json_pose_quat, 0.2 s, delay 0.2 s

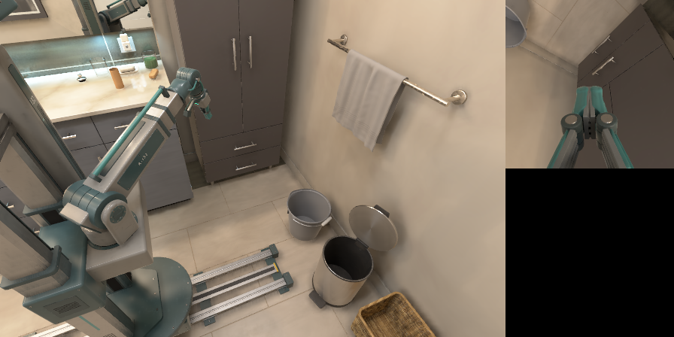R 497 402 922, 28 23 -93, -66 75 -1, 0. Base. Camera 312 -630 1559, 26 68 -69, 93 -37 0
{"arm": {"position": [0.497, 0.402, 0.922], "rotation": [0.175, -0.346, 0.920, 0.062], "gripper": 0.000}, "base": [0.000, 0.000, 0.000]}

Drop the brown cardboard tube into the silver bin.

{"arm": {"position": [0.417, 0.491, 0.956], "rotation": [0.173, -0.423, 0.885, 0.084], "gripper": 0.019}}
